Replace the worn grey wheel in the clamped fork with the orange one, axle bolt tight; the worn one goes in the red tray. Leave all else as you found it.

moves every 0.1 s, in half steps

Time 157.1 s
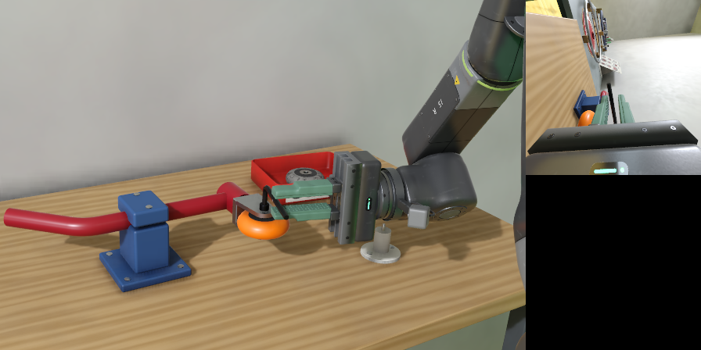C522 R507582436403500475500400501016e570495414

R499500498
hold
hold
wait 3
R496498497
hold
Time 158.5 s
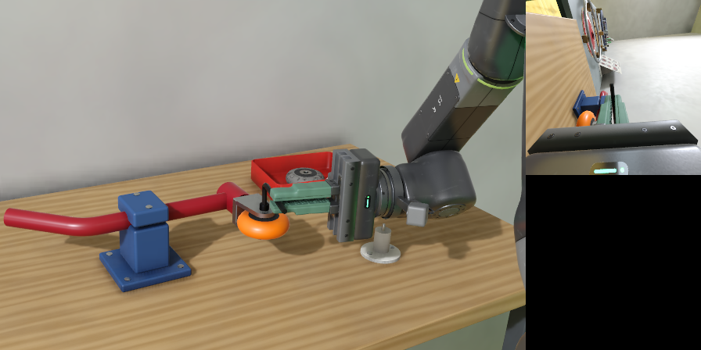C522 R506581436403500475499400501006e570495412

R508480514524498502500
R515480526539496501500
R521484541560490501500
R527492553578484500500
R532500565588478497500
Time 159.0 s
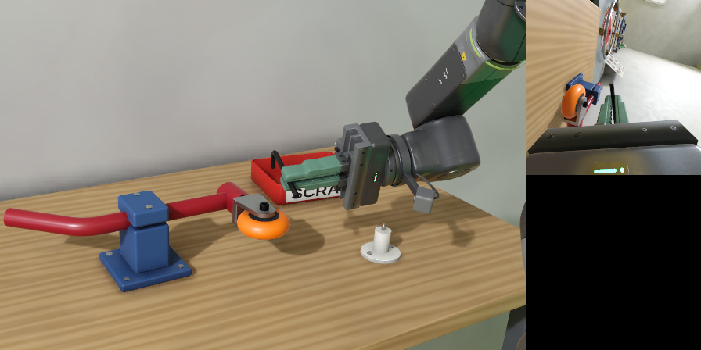C522 R511577445405512470502410457006e572493409

R534504570592474497500
R535506572594470496500
R537510575592466497500
R539512579591460495500
R541516582587456492500
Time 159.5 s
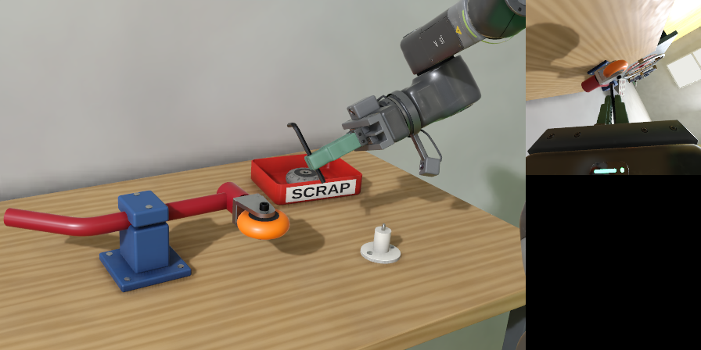C522 R521579466416543467522471407006e572494412

R542518584585452492500
R543518586582448491500
R545520589579442490500
R546522591576438488500
R547524593570434486500
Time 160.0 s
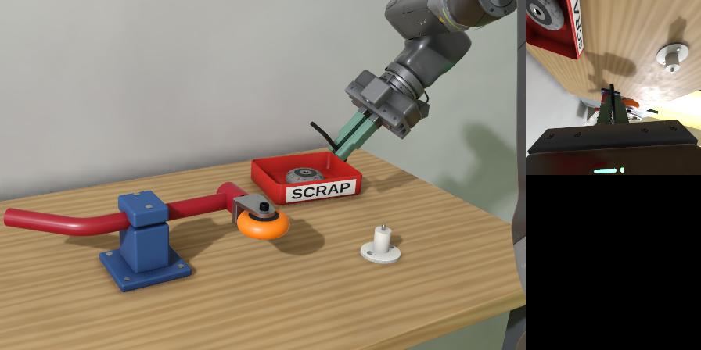C522 R533584490437573473566532432006e570500422

R548526595566430484500
R552528597563426481500
R553530599557422480500
R552532602551420476500
R553536603545418475500
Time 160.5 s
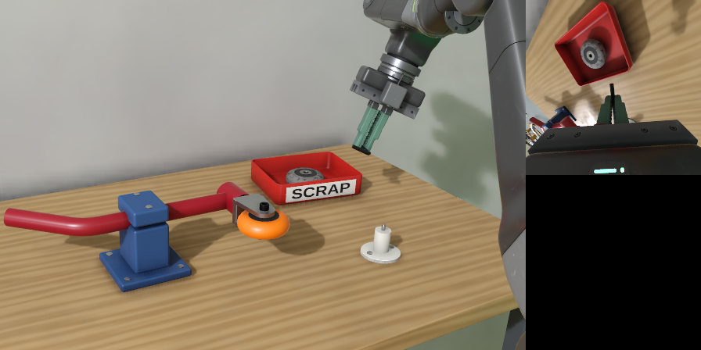C522 R547592517467593485593535512006e566511436

R552540602539418471500
R552544597534420470500
R546550591526430472500
R541556582517444477500
R531558563509464483500
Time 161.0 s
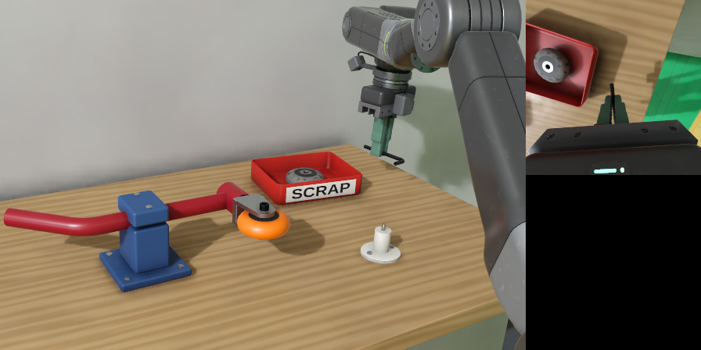C522 R560604542496600498568504574006e563529452

R521554541506482490500
R511544519503494496500
R503532505
R500520500
R499512498
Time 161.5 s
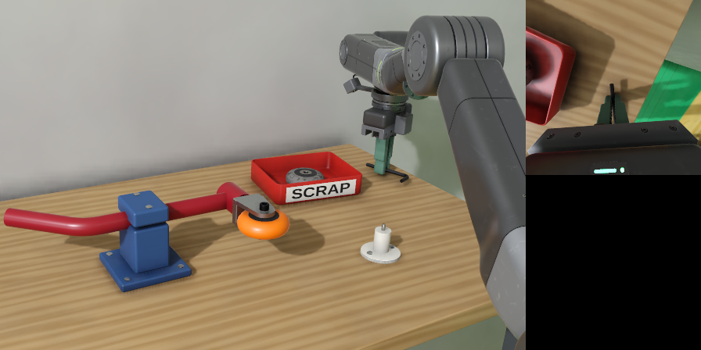C522 R563615549500600500561500579006e562538457

R500506496
hold
hold
hold
R499498498500500500522
hold
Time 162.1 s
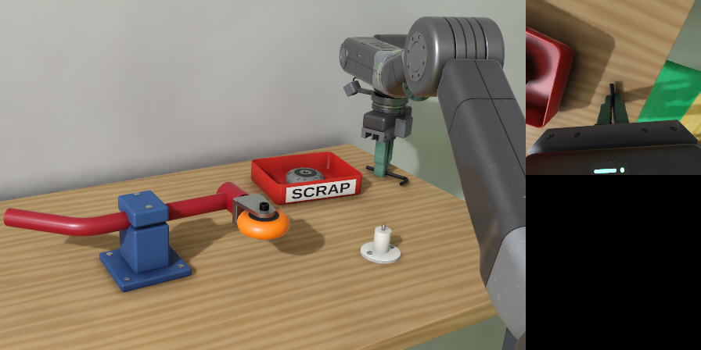C522 R563616549500600500561500579006e562538457

hold
hold
hold
hold
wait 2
R498490497
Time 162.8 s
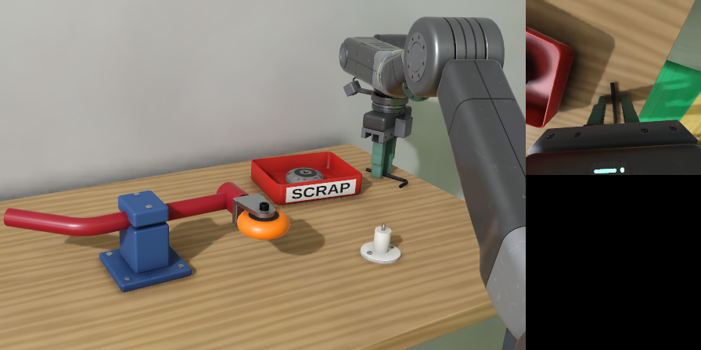C522 R563616549500600500561500579028e562538457

R499480494500500500504
R499458487502500499500
R502442478504500500518
R503428469512500500500
R504428461517500502517
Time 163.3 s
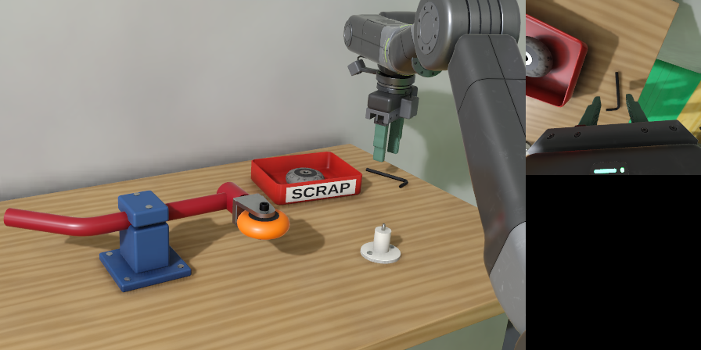C522 R563605545500600504561497579046e563528451

R503432460524500502500
R502442462529500502507
R501450465531500503500
R503456469531500503500
R502468476526500502500
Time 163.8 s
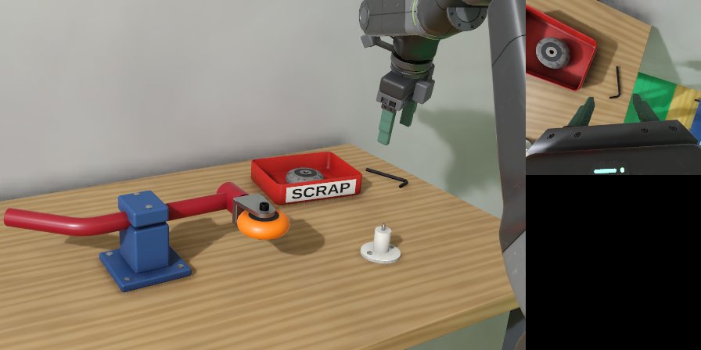C522 R564589535497595532562477575070e566506430

R501480486517500502500
R499492494508500502500
R501498497503500501500
R501498497
hold
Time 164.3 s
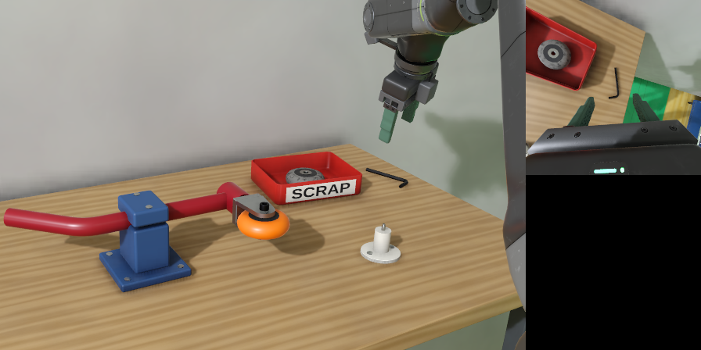C522 R564588534496593537562473574070e567502425

hold
hold
hold
hold
hold
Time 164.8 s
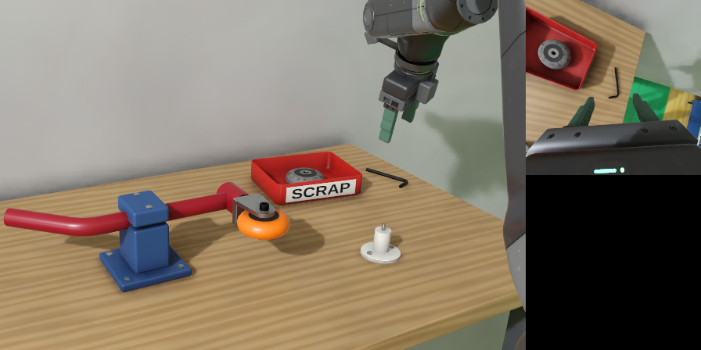C522 R564588534496593537562473574070e567502425

done
